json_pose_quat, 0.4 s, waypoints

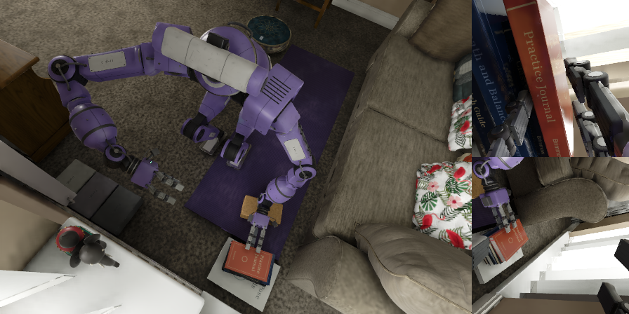R 538 40 557, -15 92 -37, 47 39 79, 128. L 505 417 155, 97 19 -14, 14 3 99, 46. Camera 764 274 1446, -45 -12 -88, -47 87 13
{"right": {"position": [0.538, 0.040, 0.557], "rotation": [0.196, -0.164, -0.811, -0.527], "gripper": 0.128}, "left": {"position": [0.505, 0.417, 0.155], "rotation": [0.417, 0.480, 0.584, 0.505], "gripper": 0.046}}

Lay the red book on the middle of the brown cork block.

{"left": {"position": [0.509, 0.418, 0.155], "rotation": [0.416, 0.481, 0.584, 0.504]}}
